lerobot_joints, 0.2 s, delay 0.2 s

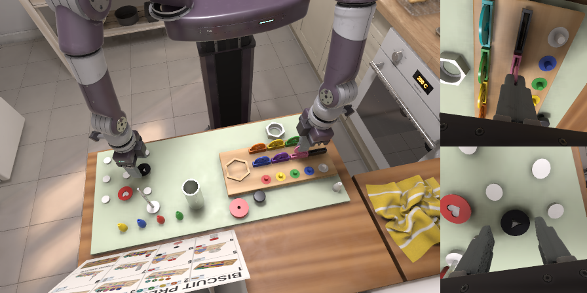R joints 31 50 33 83 0 12 -106, 387 -387 60, 1 0 -100, -97 26 -1, 58. L joints -6 44 38 78 25 21 -108, 457 111 96, 0 -15 -99, 100 -1 0, 2. Torso joints 894. Base. Camera 824 -169 776, -53 5 -85, 19 98 -6
{"right_j1.pos": 31.2, "right_j2.pos": 50.4, "right_j3.pos": 33.4, "right_j4.pos": 83.2, "right_j5.pos": 0.0, "right_j6.pos": 12.4, "right_j7.pos": -106.0, "right_grip.pos": 62, "left_j1.pos": -6.2, "left_j2.pos": 43.7, "left_j3.pos": 38.3, "left_j4.pos": 77.8, "left_j5.pos": 25.1, "left_j6.pos": 21.1, "left_j7.pos": -107.7, "left_grip.pos": 2, "t1.pos": 893.7, "forward.pos": 0.0, "left.pos": 0.0, "turn_left.pos": 0.0}

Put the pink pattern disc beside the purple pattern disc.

{"right_j1.pos": 30.7, "right_j2.pos": 55.6, "right_j3.pos": 34.0, "right_j4.pos": 79.7, "right_j5.pos": 0.0, "right_j6.pos": 10.1, "right_j7.pos": -105.5, "right_grip.pos": 62, "left_j1.pos": -6.2, "left_j2.pos": 47.2, "left_j3.pos": 39.2, "left_j4.pos": 74.7, "left_j5.pos": 26.9, "left_j6.pos": 19.8, "left_j7.pos": -109.6, "left_grip.pos": 0, "t1.pos": 893.7, "forward.pos": -0.1, "left.pos": 0.0, "turn_left.pos": 0.0}
